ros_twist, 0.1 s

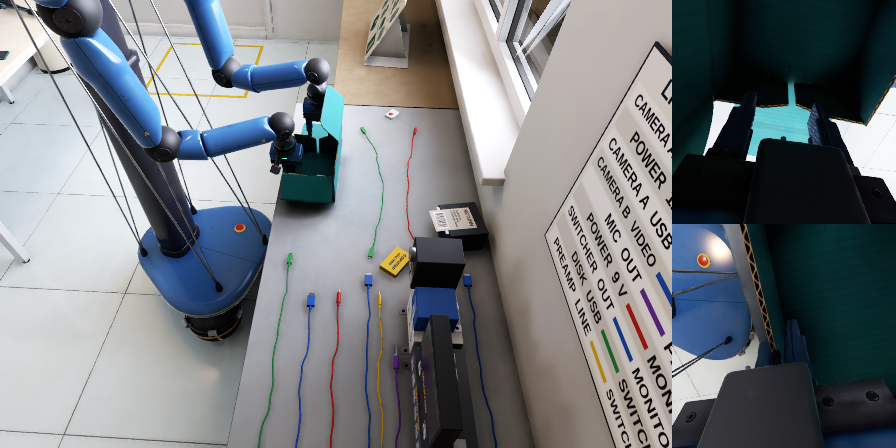R 391 61 758, -4 21 -98, 97 23 1, 7. L 444 202 826, 2 1 -100, -97 -23 -2, 54. Base. Camera 860 -898 1720, -20 62 -75, 95 32 1

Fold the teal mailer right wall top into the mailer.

right_twist: {linear: {x: 0.000, y: -0.001, z: 0.020}, angular: {x: 0.00, y: 0.00, z: 0.00}}
right_gripper: {position: 0.022}
left_twist: {linear: {x: 0.000, y: 0.000, z: 0.000}, angular: {x: 0.00, y: 0.00, z: 0.00}}
left_gripper: {position: 0.064}
cmd_vel: {linear: {x: 0.000, y: 0.000}, angular: {z: 0.00}}
